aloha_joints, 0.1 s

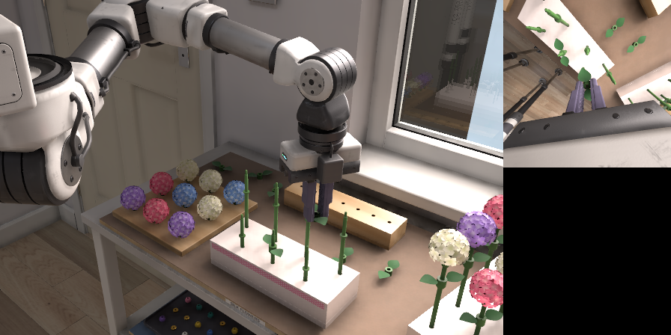R joints -48 105 89 125 78 83 32, 616 -104 949, 1 1 -100, 95 -33 0, 13. Torso joints 639. Base. Camera 120 -595 1408, 53 70 -48, 80 -60 0
[-0.835, 1.832, 1.552, 2.187, 1.354, 1.445, 0.562, 0.12, 0.639, 0.000, 0.000, 0.000]

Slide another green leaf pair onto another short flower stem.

[-0.842, 1.807, 1.601, 2.230, 1.401, 1.408, 0.510, 0.08, 0.639, 0.000, 0.000, 0.000]
